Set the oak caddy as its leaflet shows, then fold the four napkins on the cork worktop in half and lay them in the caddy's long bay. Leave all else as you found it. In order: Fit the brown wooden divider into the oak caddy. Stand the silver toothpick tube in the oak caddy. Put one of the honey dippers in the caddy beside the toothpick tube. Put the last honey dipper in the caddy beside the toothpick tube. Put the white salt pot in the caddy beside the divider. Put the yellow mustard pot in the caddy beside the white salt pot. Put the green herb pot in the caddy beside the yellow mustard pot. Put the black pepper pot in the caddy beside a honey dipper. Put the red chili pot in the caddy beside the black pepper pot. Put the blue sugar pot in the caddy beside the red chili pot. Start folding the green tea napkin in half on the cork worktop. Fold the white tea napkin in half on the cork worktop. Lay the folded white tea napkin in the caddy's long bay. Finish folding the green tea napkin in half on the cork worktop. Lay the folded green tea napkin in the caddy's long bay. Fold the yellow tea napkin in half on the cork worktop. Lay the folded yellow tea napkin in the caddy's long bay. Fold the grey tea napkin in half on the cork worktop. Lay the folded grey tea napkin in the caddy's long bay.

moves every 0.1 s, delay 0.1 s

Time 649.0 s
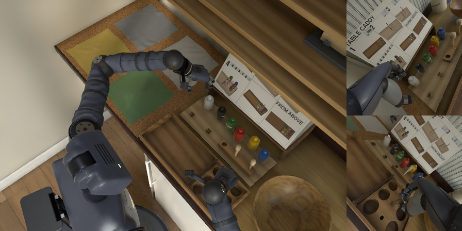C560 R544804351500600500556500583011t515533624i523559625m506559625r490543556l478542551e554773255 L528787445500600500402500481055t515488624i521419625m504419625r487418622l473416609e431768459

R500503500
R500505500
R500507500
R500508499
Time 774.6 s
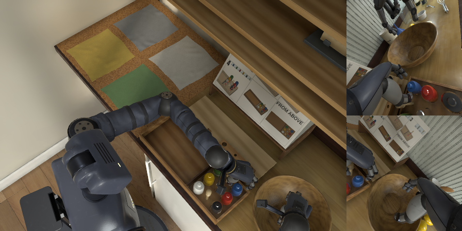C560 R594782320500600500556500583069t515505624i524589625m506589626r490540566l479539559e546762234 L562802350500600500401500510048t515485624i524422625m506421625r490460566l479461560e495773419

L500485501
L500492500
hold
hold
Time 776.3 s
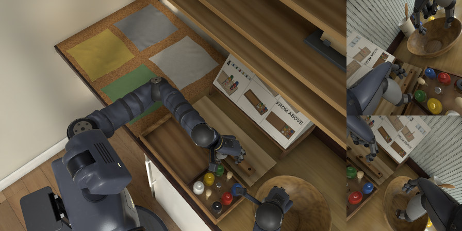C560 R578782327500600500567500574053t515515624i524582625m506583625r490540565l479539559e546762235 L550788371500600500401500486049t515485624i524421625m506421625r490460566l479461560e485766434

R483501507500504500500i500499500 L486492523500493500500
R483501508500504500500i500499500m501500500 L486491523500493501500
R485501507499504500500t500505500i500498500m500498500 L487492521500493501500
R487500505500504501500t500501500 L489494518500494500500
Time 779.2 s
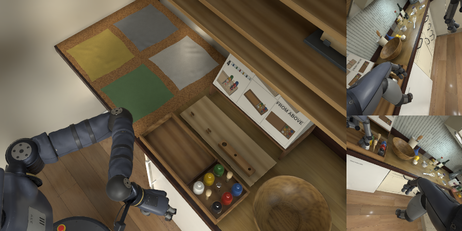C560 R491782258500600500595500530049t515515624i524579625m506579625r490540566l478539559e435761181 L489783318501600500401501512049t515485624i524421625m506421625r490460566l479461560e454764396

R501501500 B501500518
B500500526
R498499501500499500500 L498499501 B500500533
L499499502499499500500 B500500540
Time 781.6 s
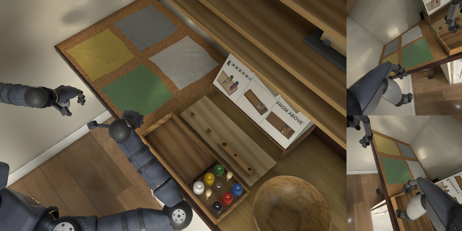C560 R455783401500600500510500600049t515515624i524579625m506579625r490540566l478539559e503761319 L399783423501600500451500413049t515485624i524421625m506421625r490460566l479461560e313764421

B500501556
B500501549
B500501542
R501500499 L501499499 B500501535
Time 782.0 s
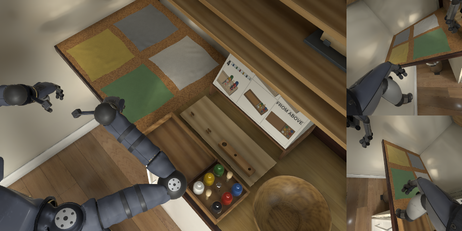C560 R441783412500600500496500600049t515515624i524579625m506579625r490540566l478539559e500761336 L382783426501600500463500407049t515485624i524421625m506421625r490460566l479461560e299764414

B499501528
R501500499 B499501521
L501500499 B500501514
R501500499
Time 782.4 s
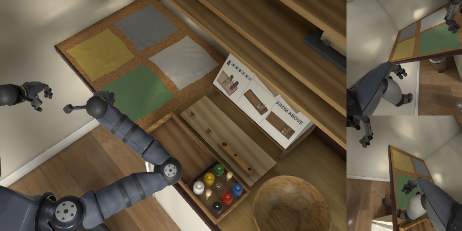C560 R431783418500600500488500599049t515515624i524579625m506579625r490540566l478539559e496761349 L372783427501600500471500404049t515485624i524421625m506421625r490460566l479461560e289764407

B505501498
L501500500 B514501491
B525500482
B535500471
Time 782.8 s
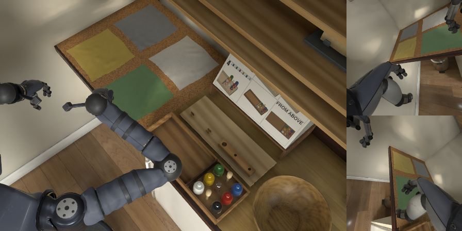C560 R433782422500600500488500599049t515515624i524579625m506579625r490540566l478539559e498761353 L373782432501600501470501405049t515485624i524421625m506421625r490460566l479461560e290764413

R502502503 L502502504 B545499464
R503501501500501500500 L503501502500501501500 B553498460
B559497456
B564497455
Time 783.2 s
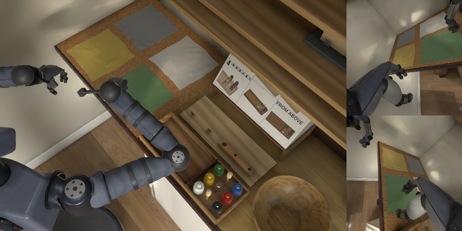C560 R449783437500600500499500600049t515515624i524579625m506579625r490540566l478539559e506761361 L390783452500600501460500408049t515485624i524421625m506421625r490460566l479461560e306764441

B567496454
B568496454
B567496457
B564496461
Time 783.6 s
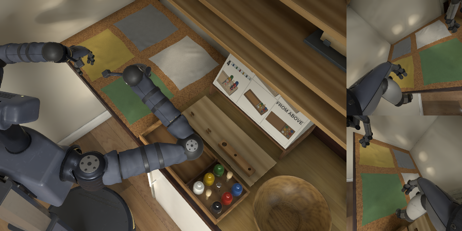C560 R468783452500600500510500600049t515515624i524579625m506579625r490540566l478539559e515761369 L412783474500600500451500413049t515485624i524421625m506421625r490460566l479461560e323764468

B559496464
B552497469
R499499499 B544497476
B535498482
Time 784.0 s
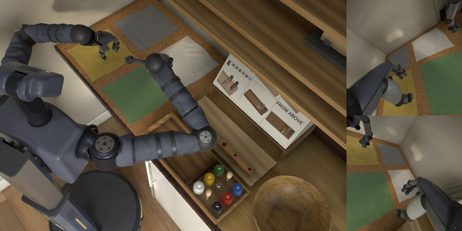C560 R490783465500600500521500598049t515515624i524579625m506579625r490540566l478539559e529761378 L437783493500600500441500419049t515485624i524421625m506421625r490460566l479461560e351764501

L498499498 B524498489
B513498495
R497498498 B504498496
B500498487
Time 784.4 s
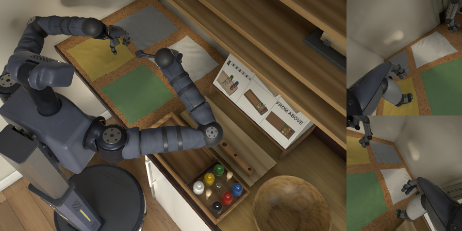C560 R495783469500600500524500597049t515515624i524579625m506579625r490540566l478539559e532761381 L443783498500600500439500421049t515485624i524421625m506421625r490460566l479461560e358764508

B499498470
R502500498 B499498454
B500498442
L503500499 B500498434
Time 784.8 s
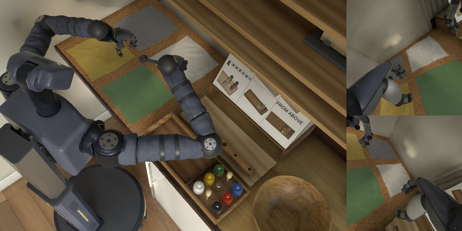C560 R505783455500600500535500594049t515515624i524579625m506579625r490540566l478539559e531761364 L456783491500600500430500429049t515485624i524421625m506421625r490460566l479461560e373764511

B500498429
R499500499 L499499499 B500498428
B500498430
B499498436
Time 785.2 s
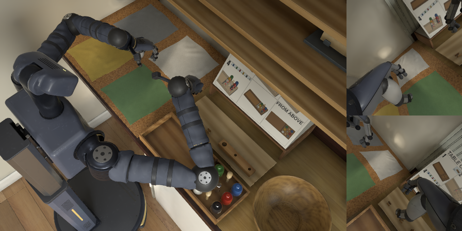C560 R517783433500600500552500585049t515515624i524579625m506579625r490540566l478539559e526761342 L476783477500600500418500443049t515485624i524421625m506421625r490460566l479461560e394764513

B499498444
B499498455
R499499501 B499498469
R499499502 L499500502 B499498485
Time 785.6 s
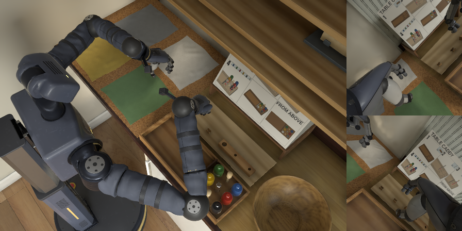C560 R523783413500600500565500576049t515515624i524579625m506579625r490540566l478539559e517761320 L489783463500600501410500457049t515485624i524421625m506421625r490460566l479461560e416764510

R499499503 L498500503
hold
R499500501
hold
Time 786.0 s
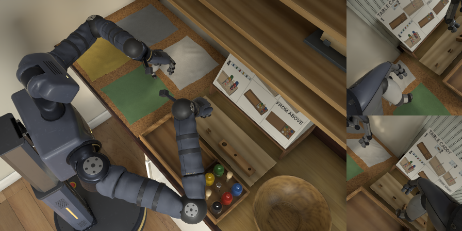C560 R523783412500600500566500575049t515515624i524579625m506579625r490540566l478539559e515761317 L490783462500600500409500458049t515485624i524421625m506421625r490460566l479461560e419764510

hold
hold
hold
R495502504 L496502503 B500500500
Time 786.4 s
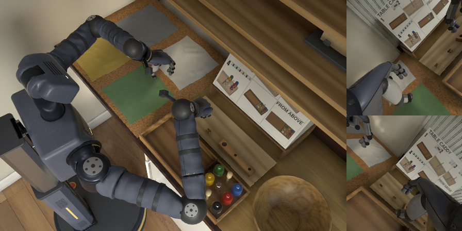C560 R523783411500600500566500575049t515515624i524579625m506579625r490540566l478539559e515761317 L490783462500600500409500458049t515485624i524421625m506421625r490460566l479461560e419764510

R490505508 L490505506
R482511515 L482510511500499500500
R474515522 L475515516500498500500
R467519528 L469519520500498500500
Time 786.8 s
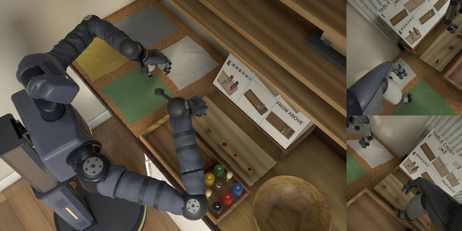C560 R516787417500600500566500575049t515515624i524579625m506579625r490540566l478539559e517763323 L483787466500600501410501457049t515485624i524421625m506421625r490460566l479461560e411767514

R463521532500499500500 L465522522500498500500
R462522533 L463522523499498500500
R462522532 L463522522499498501500
R461523532 L463522522500497501500
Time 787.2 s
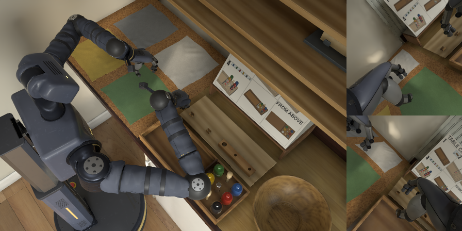C560 R502795429500600500565500576049t515515624i524579625m506579625r490540566l478539559e520766337 L469795475501600500411501454049t515485624i524421625m506421625r490460566l479461560e396771519

R462523532500499500500 L464523522
R463522532 L465523522500498500500e442497501
R464523530 L467523521500498500500
R469524525 L472524517500498500500
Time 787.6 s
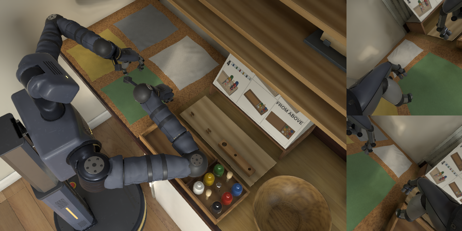C560 R484806445500600500564500576049t515515624i524579625m506579625r490540566l478539559e518772363 L452806485500600500413500451049t515485624i524421625m506421625r490460566l479461560e366772520

R476525520 L477525513
R484526514 L485525509
R489525509 L491525505
R494523505 L496523502
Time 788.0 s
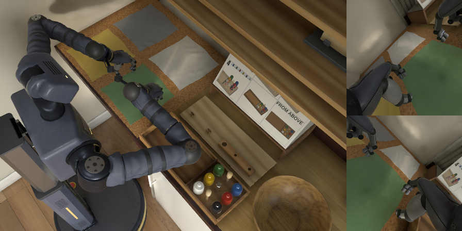C560 R476816451500600500564500576049t515515624i524579625m506579625r490540566l478539559e514776371 L445816489500600500413500450049t515485624i524421625m506421625r490460566l479461560e354771518

R497520503 L498520501
R498516501 L499516501
R499512500 L499512500
R500508500 L500508500
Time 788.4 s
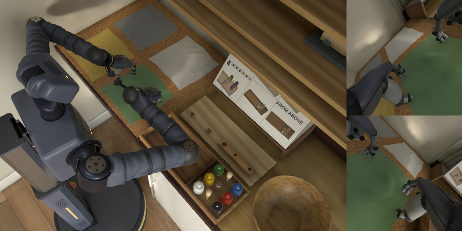C560 R474824452500600500564500577049t515515624i524579625m506579625r490540566l478539559e513781373 L444825490500600500413500450049t515485624i524421625m506421625r490460566l479461560e352773517

R501505500 L500505500
hold
hold
hold
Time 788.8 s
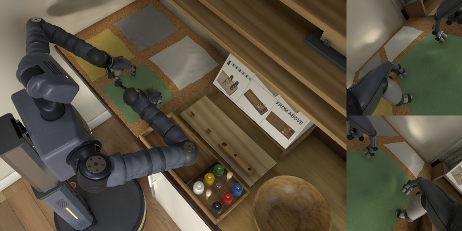C560 R475826452500600500564500577049t515515624i524579625m506579625r490540566l478539559e513782372 L444826490500600500413500450049t515485624i524421625m506421625r490460566l479461560e352773517

R499500499
R500501499 L500501500
R500503500 L501502500
R500503500 L501503500
R500504500 L500504500
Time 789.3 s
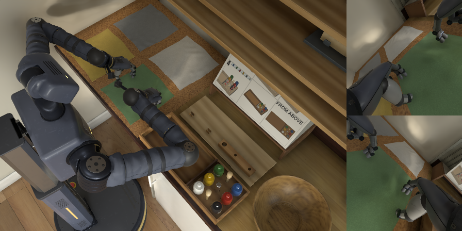C560 R475826452500600500564500577049t515515624i524579625m506579625r490540566l478539559e513782372 L444826490500600500413500450049t515485624i524421625m506421625r490460566l479461560e352774517

R500504500 L500505500
R500504500 L500504499
R500503500 L500503499
R500503500 L500503500
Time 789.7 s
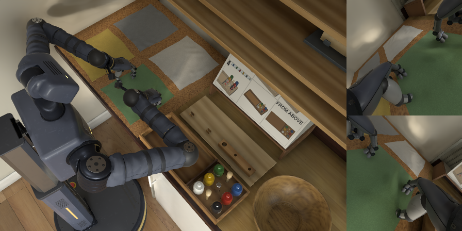C560 R475828452500600500564500577049t515515624i524579625m506579625r490540566l478539559e512783372 L445828490500600500413500450049t515485624i524421625m506421625r490460566l479461560e352774517

Rm500501500
R500502500 Lm501499500
hold
Lt501500500
hold
Rt500501500 Lt501499500i499500500
Rt501506500i500497500m500498500r500500499 Lt501494500i499503500m500502500r500500499l500500499
Rt501512498i500494499m500495499r500500497l501500497 Lt501490499i499505499m500504499r500500497l500500497
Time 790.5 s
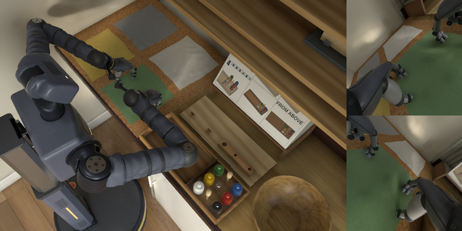C560 R475828452500600500564500576049t515515624i524579625m506579625r490540566l478539559e512783372 L445828490500600500413500450049t515485624i524421625m507421625r490460566l479461559e352775517

Rt501515498i499492499m500493499 Lt501487498i500507499m499506499l501500497
Rt501516497i499492499m500493499r500500497 Lt501486498i500507499m499506499r500500497
Rt501509499m500495500r500500497l501501497 Lt501488498i500505499m500505499r500500497l501499497
Rt500502500i500496500 Lt500495500i500504500m500503500
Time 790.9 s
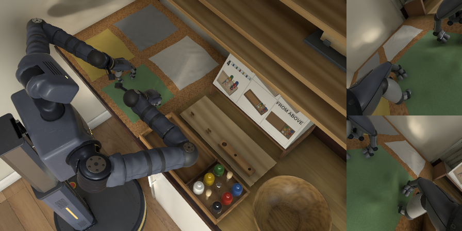C560 R475829453500600500564500577026t516530622i523572625m506571624r490540562l479539556e512784372 L445829490500600500413500450028t516471622i524428624m506428624r490460562l479461556e352775517

Rt499499501r500500498l500500498 Lt499509502i500497501m500497501r500500502l500500503
Rt499496501i500499500m500501500r499500500l500500501 Lt499511502m500496502l500501505
Rt499493502i500501501m500503501r500500502l500500503 L499502499i500496501r500501503
Rt499491501i500503500m500504501l500499504 Lt500507501r500500502
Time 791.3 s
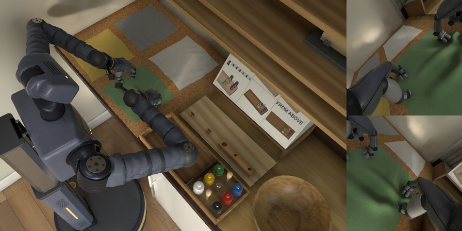C560 R475829452500600500564500576027t515528623i523571625m506570624r490540561l479540555e512783372 L445829490501600500413501450034t515476624i523427625m506427625r490460564l479461559e352775517

Rt500491501r500500502 Lt500506501r500500502
Rt500491501i501503500r500500502l500500502 Lt500506501
Rt500492501r500500502 Li501497501
Rt500492501m500502501r500500502l500500501 Lt500506501
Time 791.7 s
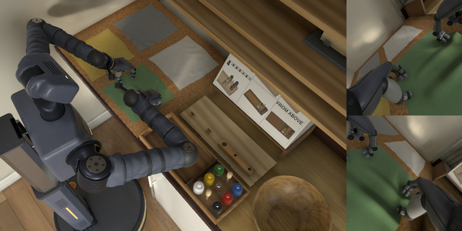C560 R475828452500600500564500576035t515523624i524574625m506573625r490540564l479539559e512783372 L445828490501600500413501450037t515478624i523427625m506427625r490460566l479461560e352775517

Rt500496500m500501500r500500502 Lt500502500i500499500
Rt500497500i500498500m500499500 Lt500495500i500502500m500502500r500499499l500500499
Rt500502500i499499500 Lt501491499i500504499m500504499r500500497l500500497
Rt500508499i499496499m500496499r500501498l501501499 Lt501491498l501500497
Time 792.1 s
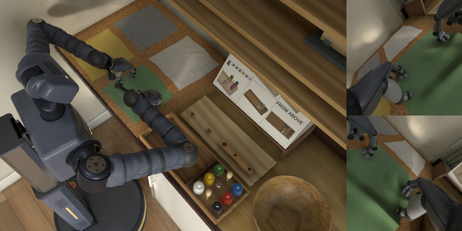C560 R475828452500600500564500576037t515521624i524574625m506573625r490540566l478539559e512783372 L445828490500600500413500450035t515478624i524427625m506428625r490460565l479461559e352775517

Rt501514498i499494499m500494499r500500497l501501497 Lt501492498i500504499m500503499r500500497
Rt501514497i500494499m500494498 Lt501495499i500501500m500501500r500500497l501499497
Rt501509498m500497499r500500497l501500498 Lt500501501
Rt500501500i500498500m500498500r500500497l500500498 Lm500499501r500499498l500499499
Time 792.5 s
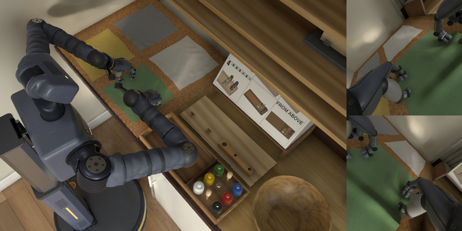C560 R475829452500600500564500577019t516534622i523569624m506567623r490540563l479540557e512784372 L445829490501600500413501450026t515472623i524431624m506431624r490460561l479461555e352775517

Rt499497501m500500501 Lt500502501r500499500
Rt499495502i500500501m500501501r499500500 Lt500503501r500499501l500500501
Rt499491502m500502501r500500505l500499505 Li500498501r500500506l500501505
R500502500m500502501r500500504l500499502 Lt500499500i500500501m500501500r500501504l500501504
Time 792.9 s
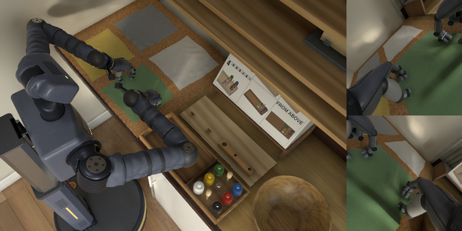C560 R475829452500600500564500576022t515531623i523568625m506567624r490540561l479540555e512784372 L445829490500600500413500450025t515471624i524431625m506431625r491459561l479460556e352775517

Rt500495501r500500502l500500502 Lt500494499i500502500m500503499r499500500l500500501
Rt500496501r500500502l500500501 Ll501500497
Rt500495501i501501501 Lt500496500m500502500r500500497
Lt500500501r500500497l500500498
